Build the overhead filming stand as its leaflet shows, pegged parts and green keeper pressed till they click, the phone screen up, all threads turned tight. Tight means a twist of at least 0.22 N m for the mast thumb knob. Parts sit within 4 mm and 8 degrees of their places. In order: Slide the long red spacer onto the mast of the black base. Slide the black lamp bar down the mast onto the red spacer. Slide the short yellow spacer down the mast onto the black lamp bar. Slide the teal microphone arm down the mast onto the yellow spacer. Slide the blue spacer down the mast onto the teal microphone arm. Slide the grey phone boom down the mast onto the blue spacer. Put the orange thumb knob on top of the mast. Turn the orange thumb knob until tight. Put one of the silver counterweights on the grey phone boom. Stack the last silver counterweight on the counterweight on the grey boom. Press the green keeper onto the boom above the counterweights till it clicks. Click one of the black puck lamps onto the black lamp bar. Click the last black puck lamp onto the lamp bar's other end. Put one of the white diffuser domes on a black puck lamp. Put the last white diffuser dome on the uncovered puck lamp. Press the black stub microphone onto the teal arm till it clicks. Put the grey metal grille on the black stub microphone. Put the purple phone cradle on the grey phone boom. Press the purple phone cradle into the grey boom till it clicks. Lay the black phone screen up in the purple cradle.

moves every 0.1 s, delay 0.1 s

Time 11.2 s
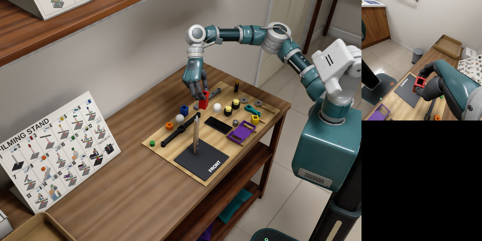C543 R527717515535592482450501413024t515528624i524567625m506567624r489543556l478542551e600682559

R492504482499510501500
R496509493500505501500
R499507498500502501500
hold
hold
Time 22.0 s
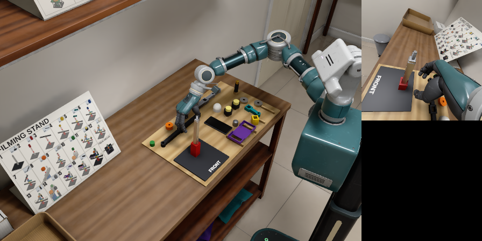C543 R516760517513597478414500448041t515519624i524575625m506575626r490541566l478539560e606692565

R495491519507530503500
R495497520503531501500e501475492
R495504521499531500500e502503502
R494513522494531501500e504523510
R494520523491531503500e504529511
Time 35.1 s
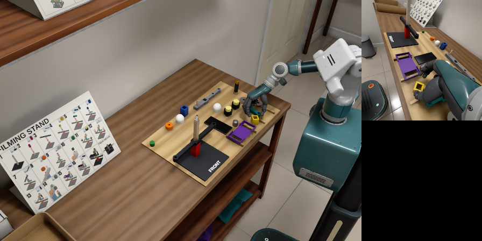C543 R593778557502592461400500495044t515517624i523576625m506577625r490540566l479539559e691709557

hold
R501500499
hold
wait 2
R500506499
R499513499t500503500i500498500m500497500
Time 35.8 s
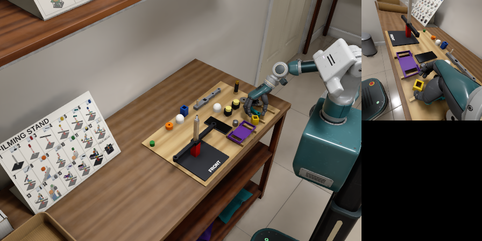C543 R594779557503592462400501494044t515517624i523576625m506577625r490540566l479539559e691709557

R499516499500499501500t500509500i500492500m500491500
R499514498t500512500i500488500m500488500e493495506
R500508498t500511500i500488500m500488500e495495504
Rt500502500i500499500m500498500
Rt501509498i499498499m500497498r500500498l500501499
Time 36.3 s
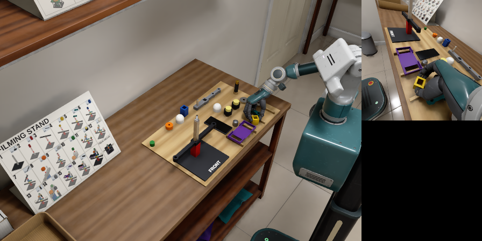C543 R594785557502592462400500493026t515526625i524566626m506566626r490540566l479539559e687707560

Rt502518494i499494497m500494496r500500497l501500497
Rt502520493i499491497m499491496
Rt501520494i499489497m499489496r500500497l501501497
R500497499r500500497l501501497
R499485498500501500500
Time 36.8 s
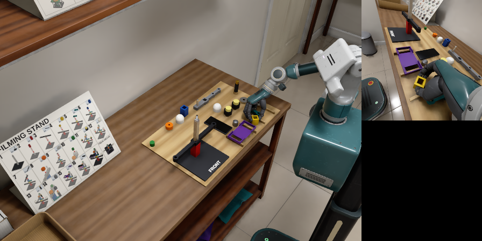C543 R594786557503592462400500493024t515528624i523567625m506567625r490540562l479540556e687707559

R495471495500502500500r500500497l500500498
R483460486500505500500
R471456477500509500500r500501497l500500498
R462458471500512499500
R457463468500514499500
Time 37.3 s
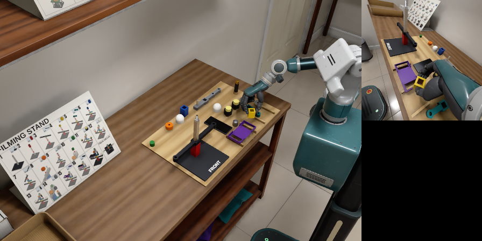C543 R585768551499592462400500503024t515527624i523566625m506566625r491540558l479540553e689707558

R454465466500515500500r499501499l500501499
R454465465500515501500
R455464465500515501500
R456464465499516500500m500490497r500501499l500501499e448480518
R455464465499516500500e439476515
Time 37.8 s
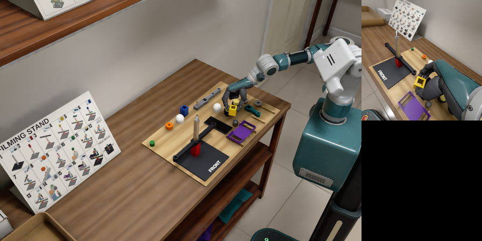C543 R559748533488592464404500530024t515527624i523566625m506566625r490541557l479541552e670702568

R455464466500515501500e435473509
R455465465499515501500e432471502
R456465466499515500500
R457466466500514500500
R460469468500513500500
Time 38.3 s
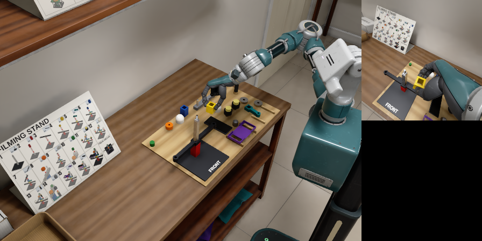C543 R534729515479592468416500555024t515527624i523566625m506566625r490542556l478542551e633686571

R471484476500510501500
R483499485500506501500e475491489
R493505494500503500500
R499505498
hold
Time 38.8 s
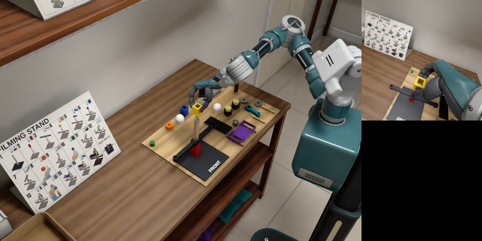C543 R523724507475592471424500565024t515527624i523566625m506566625r490542556l478542551e612678564

hold
R500500498500500501500
hold
R500500499500500500500
R501499499
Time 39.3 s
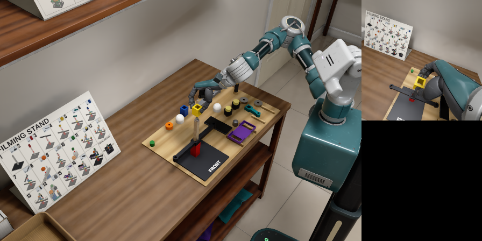C543 R523725507474592470424499565024t515527624i523566625m506566625r490542556l478542551e612678564

hold
hold
R500500498
R500502498501499500500
R500504498502499499500
R500505498
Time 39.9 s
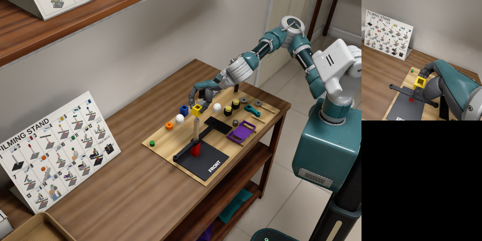C543 R523726507475592471424499565024t515527624i523566625m506566625r490542556l478542551e612678564

R500505498
R500505498
R501505499
R501505499
R500505499
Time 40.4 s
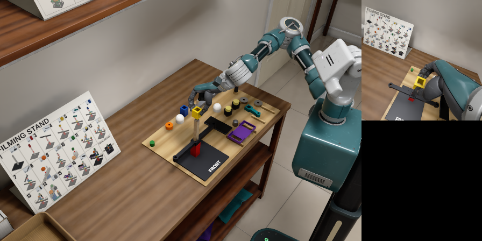C543 R523729507475593472424499565024t515527624i523566625m506566625r490542556l478542551e611680564

R500505498
R500505498
R501504498
R501504499
R500505499
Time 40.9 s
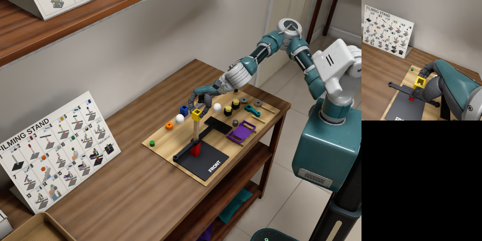C543 R523731506475593472424499565024t515527624i523566625m506566625r490542556l478542551e610681564

R500505499
R500505498
R501505498
R501505498
R501504499
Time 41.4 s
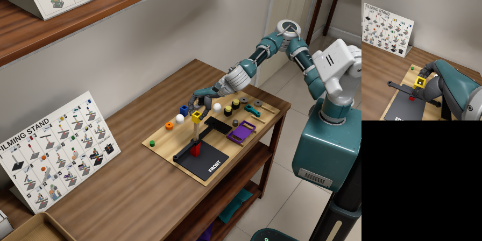C543 R523735506475593472424499565024t515527624i523566625m506566625r490542556l478542551e610683565

hold
hold
R500500498
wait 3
R501511499
R501523499e498510502
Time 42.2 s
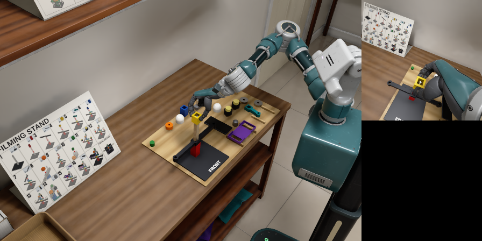C543 R523736507475593472424499565024t515527624i523566625m506566625r490542556l478542551e610683565

R500532499e496514502
R500535498e495519502
R500537498e495521502
R501534499e496520501
R500525499e497516501
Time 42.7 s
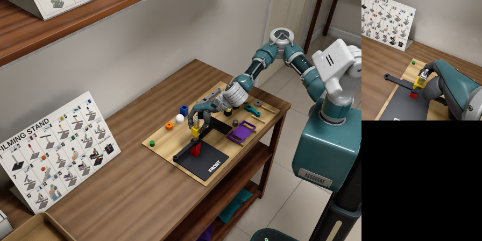C543 R523753507476593472424500564024t515527624i523566625m506566625r490542556l478542551e607692565

R501517499e498511500
R501509498
R500505499t501515496i499493499m500492497r500501500
Rt500505499i500498500m500497499
Rt500499500i500501500m500501500r500499500
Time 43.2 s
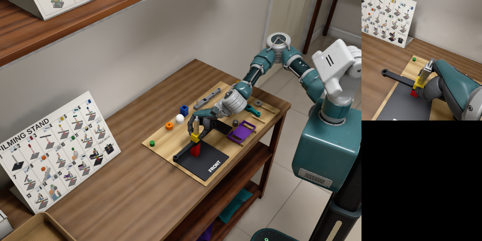C543 R523761507475593472424499565024t515527624i523567625m506566625r490542556l478542551e606697566

Rt500499500r500499500
Rt500498500i500502500m500502500
Rt500498500i500502500m500502500
Rt500495500i500506500m500507500r500500501l500499501
Rt500494500r500498503
Rr500499506l500499504
R501499498i500502500r500499504l500499503
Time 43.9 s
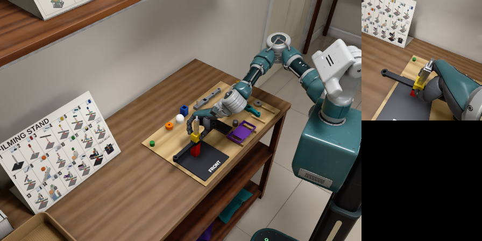C543 R522761507475593472424499565038t515520624i524573625m507574625r490541558l478541552e606697566

Rt500499500r500500503l501499506
Rr500500502
Rl501499504
Rr500500502l500500502
Rr500500502
R501498499r500500502l500500501
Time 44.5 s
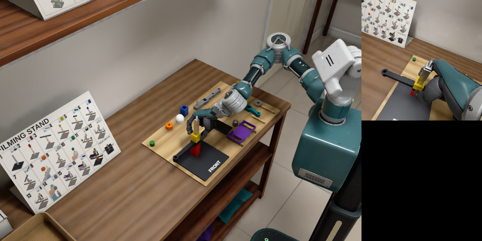C543 R523761507475593472424499565041t515519624i524575625m507575625r490540564l479539559e606697566

R504487502500502500500r500500502
R509477506501506499500t500503500i500498500m500497500
R523484518503515497500t500505500i500496500m500495500e513487504
R537499530504525496500i500496500m500495500e516495506
R544511537504530495500t500504500i500496500m500496500e517502507
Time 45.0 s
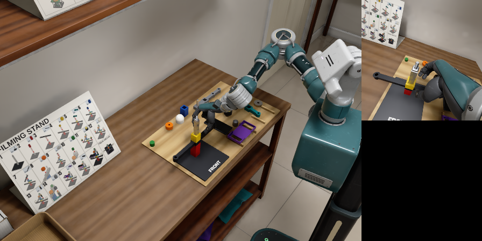C543 R530755513474594478435499576035t515522624i524572625m507571625r490540566l479539560e609693567

R545517538504531494500t500502500i500499500e516506507
R545519538503531493500t501508498i500496499m500495498r500500499l500500499e518509507
R544519539502531493500t501500500i500499500m500499500r499500500l501500500e521511507
R545520539501531492500t501507499i500496500m500496499r500500499l500500499e522510506
R545520539501531492500t500498501i500500501m500502501r500500501l500500501e524510506
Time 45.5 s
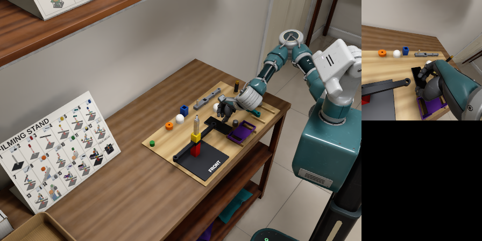C543 R551763533476597496481500598024t515528623i524568625m507566624r490540565l479539559e619696570

R544519540500531492500t500504500i500498500m500498500r500501500l500500499e529511506
R544519540499531492500t499496501i500501500m500503501r500500501l500500501e531509505
R545519540498531493500i500501500
R544519540498531493500m500502500
R543518539497529494500
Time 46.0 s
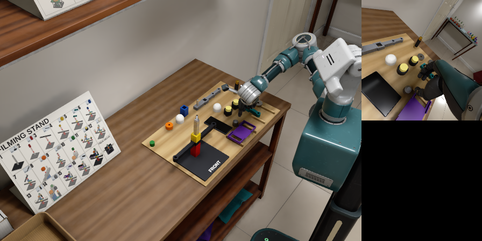C543 R576774556490599504538501592026t515527624i524567625m507568625r490540566l479539560e636701573

R539516535497527495500
R529512526498520496500
R518507516498513497500
R510503508499507499500
R505501503500503499500
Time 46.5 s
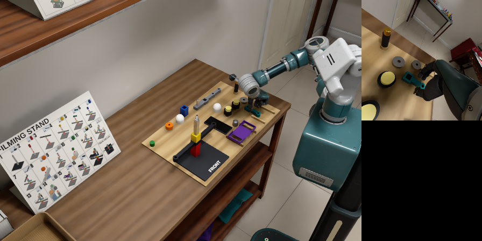C543 R595782573500600500574500567028t515525624i524568625m507568625r490540566l479539560e650705573

R502500501
R500500499500500500500
hold
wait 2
R500505499
R500511499t500504500i500497500m500498500e496500501
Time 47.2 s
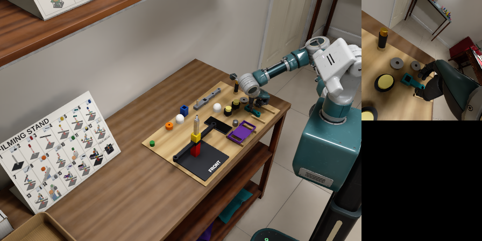C543 R596782574500600500575500566028t515525624i524568625m507568625r490540566l479539560e651705573

R500514499t500509500i500492500m500492500
R500513499t500505500i500495500m500496500
R500508499t500506498i500497499m500497499r500500499l500500499
Rt500501500i500498500m500498500r499500500
Rt500503500i500495500m500496500
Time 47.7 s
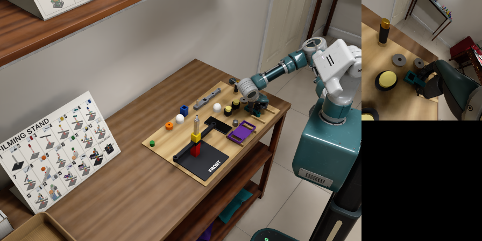C543 R595789574500600500575500566016t515531624i524562625m507563625r490540566l479539560e648706573

Rt500497501i500496501l501500500
Ri500500499m500498500
Rt501507498i499498499m500498499r501500499
Rt501516495i499496498m499496498r501500497l500500498
Rt502519494i499492498m499493497l501500497
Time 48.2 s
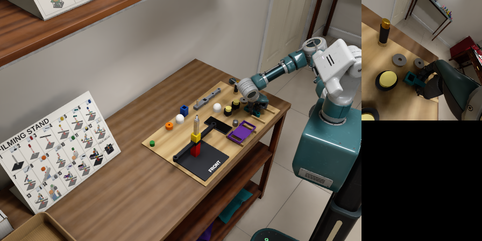C543 R595789574500600500575500566015t515530625i524560625m507560625r489540566l479539559e648706573

R500497498t501516495i499491497r500500497
R498488496500499500500m500492496r500500497l501501497
R493477492500495500500r500500497
R481470482500486500500r500500497l500500498
R470468472500478500500r500500497l500500498
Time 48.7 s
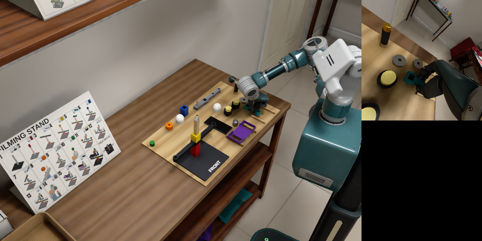C543 R594784572500600500573500568011t515533624i524559625m507560625r490540561l479540555e648705573

R464467467501474500500e474487501
R463467465500473500500m499493497r500501498l500501498e469482499
R463466464500472500500
R463466465500472500500
R463466465500473500500r499501499l500501499e471475494
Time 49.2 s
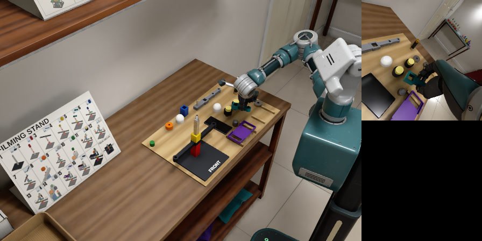C543 R575766555500600500534500594011t515533624i524559625m506560625r491541558l479540552e634697573

R463466465500473500500e470469490
R463465465500472500500e474472489
R462465465499472501500r500501499l500501499e478477489
R463466465499473501500
R463467465500473500500
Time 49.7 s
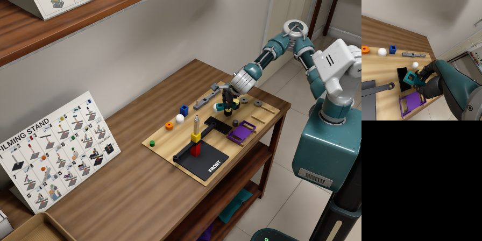C543 R554747537500600500482500598011t515533624i524559625m506560625r490542557l478542551e618683567

R463466465500472500500
R463466465500472500500e483483487
R465468467500474501500e484485487
R469474470500477501500
R479488479499484501500e488504495
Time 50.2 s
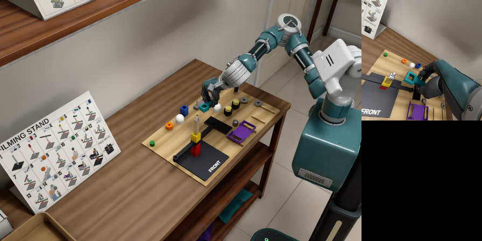C543 R534729519501600501436500577011t515533624i524559625m506560625r490542556l478542551e606674560

R488502488499491500500e492510500
R496508495500496500500
R499505497
R501502498500500501500
hold
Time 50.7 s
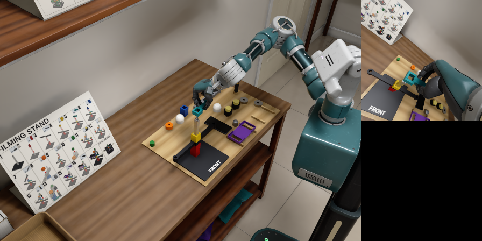C543 R528728513501600500424500565011t515533624i524559625m506560625r490542556l478542551e602676558

Rt502515495i498491496r500501499
hold
hold
R500501499
R501503499500502502500
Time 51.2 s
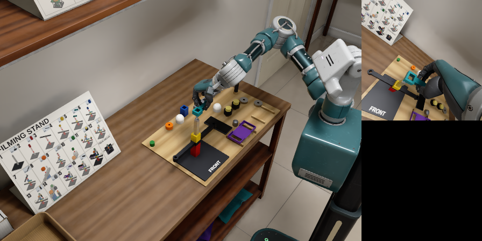C543 R528728513500600500424500565011t515533624i524559624m506560625r490543556l478542551e602676559

R501504499
R501505499500501501500
R500505499
R500505499
R500505498
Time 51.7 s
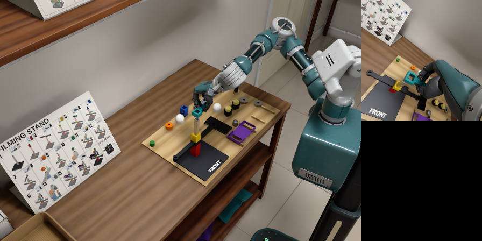C543 R528731513498600500425498566011t515533624i524559624m506560625r490543556l478542551e602677559

R501505498
R501505498
R500505499
R500505499
R500505498
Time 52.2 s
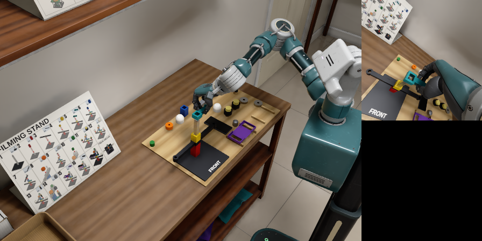C543 R528734513498600500425498566011t515533624i524559624m506560625r490543556l478542551e601679559

R501505498
R501505498
R500505499
R500504499
R500504499
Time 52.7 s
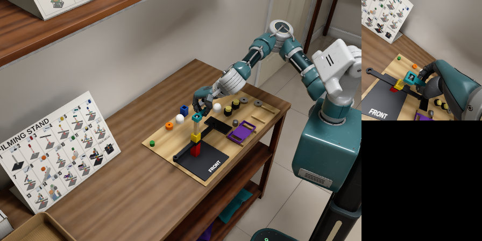C543 R528737513498600500425499566011t515533624i524559624m506560625r490543556l478542551e601680560

R501505499
R501504499
hold
hold
hold
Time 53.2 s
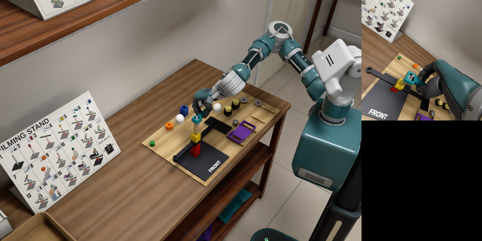C543 R528739513498600500425499566011t515533624i524559624m506560625r490543556l478542551e601682560

R500511498
R500522498e497510502
R500530499e496514502
R500532499e495515501
R501526499
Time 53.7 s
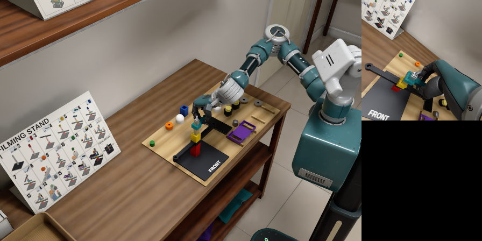C543 R527747513498600500425499566011t515533624i523559624m506560625r490543556l478542551e599685560

R501516498
R501509499
R500505499t501511497i499493498m500495498
Rt500504499i500498499m500498499
Rt500499500i500501500m500501500
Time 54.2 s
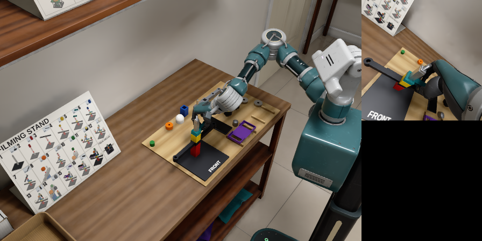C543 R527756513498600500425499566011t515533624i524559625m506560625r490543556l478542551e598690560

Rt500499500i500501500m500501500
Rt500498500i500502500m500502500
Rt500498500i500502500m500503500
Rt500495500i500506500m500506500r500499501l500499501
Rt500495500r500499502l501498504
Ri500505500m500504500r500499505l500499503
Ri500503501r500499504l501498506
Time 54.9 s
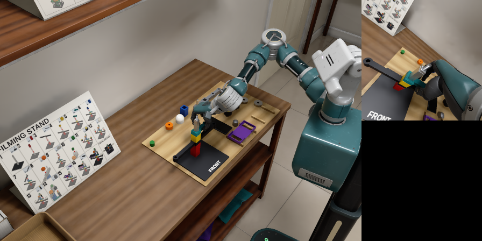C543 R527756513498600500425499566023t515527624i524565625m506566625r490542557l478541552e598690560

Rr500499507l500499503
Rl500500503
Rr500499505l500500502
Rr500500502
hold
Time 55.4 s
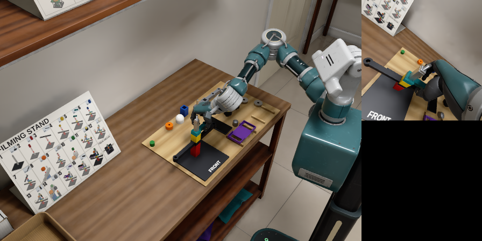C543 R527756513498600500425498566027t515525624i524568626m506568625r490541564l478540557e598690560

R501497499l500500501
R500487502
R498477508t500497500i500503500m500503500
R493480526t500492500i500508500m500509500l501499501
R487490544500499499500i500508500e525497512
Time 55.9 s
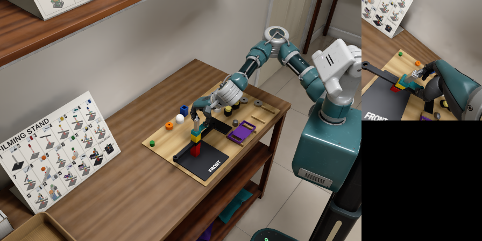C543 R527751515498600500425498566028t514525624i524569626m506568625r490540566l478540559e600688561

R485501554
R484507556500499500500
R484509557501498500500
R484510557t501499500e512508506
R485515555501499500500
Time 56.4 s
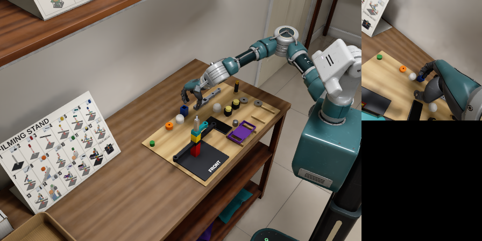C543 R518752547500600500423500564044t514517624i524576626m506577625r490540566l479539560e611690567

R486522551
R488535541500499500500
R491543530
R495539516
R498529505e493511498
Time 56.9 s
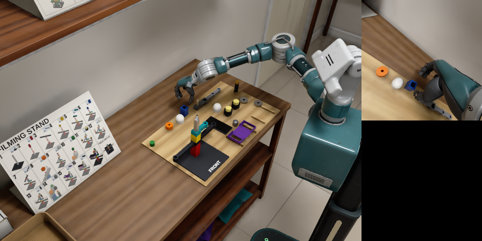C543 R512768570500600500422500563045t515517624i524577626m506577625r490540566l479539560e612699568

R500518499e494505498
R501509498
R501503498
hold
hold
hold
